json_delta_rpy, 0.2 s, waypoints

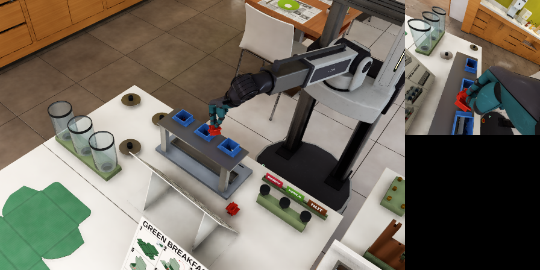R 692 -220 1069, 21 11 -97, -31 -93 -18, 0, tips 15 40 121, 23 53 121, 6 53 123, -8 29 64, -17 31 56. Base. Camera 1526 331 2067, -55 -40 -73, -63 77 6

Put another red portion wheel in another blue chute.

{"arm": {"position": {"x": -11.8, "y": -26.2, "z": -3.1}, "rotation": {"roll": -4.0, "pitch": 2.4, "yaw": 7.9}, "thumb": {"thumb_x": 1.3, "thumb_y": 14.0, "thumb_z": -6.0}, "index": {"index_x": -1.0, "index_y": -5.1, "index_z": -2.0}, "middle": {"middle_x": -1.0, "middle_y": -7.5, "middle_z": -3.9}, "ring": {"ring_x": -0.3, "ring_y": 0.3, "ring_z": -1.3}, "little": {"little_x": 0.1, "little_y": 0.1, "little_z": 1.3}}, "base": {"forward": -0.1, "left": 0.2, "turn_left": 0.0}}
